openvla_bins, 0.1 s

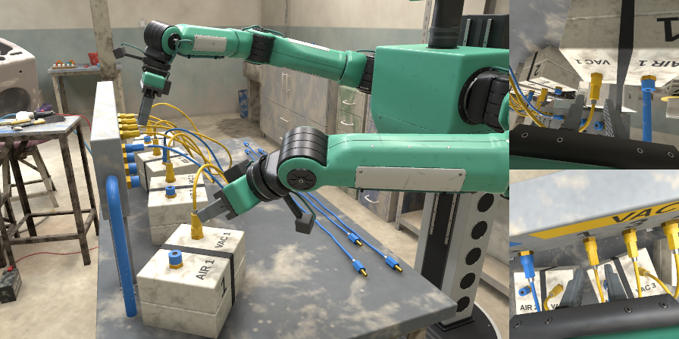R -288 -131 984, -31 92 25, -31 -35 88, 31. L -74 71 663, -69 41 60, -51 31 -80, 30. Base. Camera 1270, -1 -93 -36

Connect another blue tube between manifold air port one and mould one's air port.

141 120 135 128 139 133 73 136 119 123 118 135 123 70 128 128 128
